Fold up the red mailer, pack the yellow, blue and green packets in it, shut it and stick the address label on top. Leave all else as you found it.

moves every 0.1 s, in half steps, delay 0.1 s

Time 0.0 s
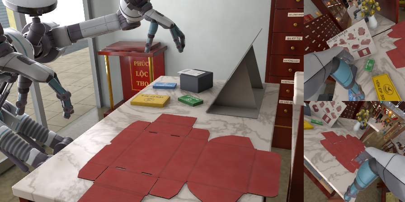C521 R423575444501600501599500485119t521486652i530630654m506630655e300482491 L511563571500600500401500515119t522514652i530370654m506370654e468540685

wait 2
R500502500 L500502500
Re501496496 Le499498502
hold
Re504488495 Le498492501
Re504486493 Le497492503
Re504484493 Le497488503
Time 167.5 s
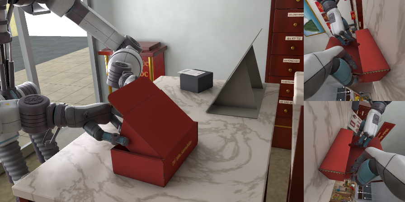C521 R480590428577532444563479575000t521543652i531559652m506566651e315558404 L503590469587532462533521592025t521466654i530421655m505421654e468573628

Rt508531488i499478489m500495498 L452478530501500502500t500508499i500491500m500491500e501488527
L463468552506502508500t500512499i500489500m500489500e516460546
Rt508530488i498479489 L492460568510506515500t500513500i500489500m500489500e536424566
Rt507524492i499484492m500497499 L523462583515508523500t500512501i500489500m500489500e551388580
Rt507522493i499485493m500498499 L544460589517508528500t500510501i500489500m500489500e553362585
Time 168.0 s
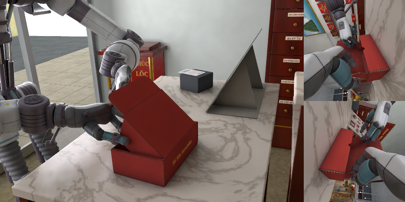C521 R480590428577532444563479575000t520543652i530558653m506566652e315558404 L496584479584538461534519592049t521478653i530408655m505409655e471565638

Rt507523492 L550454584516508531500t500510500i500489500m500489500e547354577
Rt508522493i500485493 L544450566513504535500t500510500i500489500m500489500e537364560
Rt508524492 L534448536508498538500t500511500i500489500m500489500e532396527
Rt508523493 L525442509504492538500t500512500i500489500m500488500
Rt508523492 L518446488502488540500t500512500i500489500m500488500
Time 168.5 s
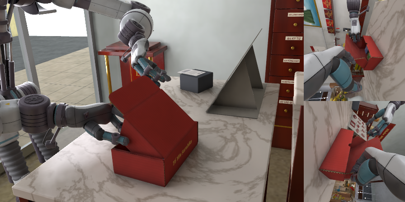C521 R481590428577532444563479575000t520542653i529558653m506566652e315558403 L506571499566567464531519593086t521495653i530389655m505390655e483528655

L515446477498486537500t500511500i500489500m500489500
L511448474496484536500t501511499m500489500
L511448474497484534500t501509498i500491499m500490500
L510448472497484534500i500493499
L509456467497482534500
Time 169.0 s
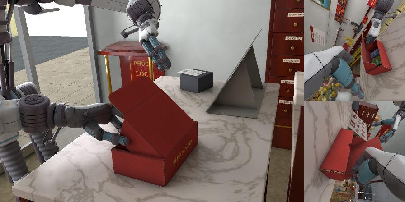C521 R480590428576532444563479575000t520543653i529558653m506566652e315558403 L508559494546583470512528595117t522512653i530375655m505373655e489523649

L505464458498478531500t500501500
L502474449497474526500
L495486436498470522500e522522421
L488500428499468518500e521528406
L486504424498466514500
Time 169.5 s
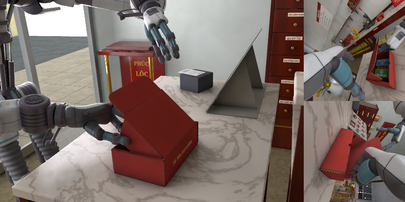C521 R481590428576532444563479575000t520543653i529558653m506566652e315558404 L508551479526594476479530593119t522514652i530370653m505370655e496526628

L484510421501464513500
L484508421501464511500
L484508421501464511500
L484510421501464513500e499520384
L482512421501464513500e492516384
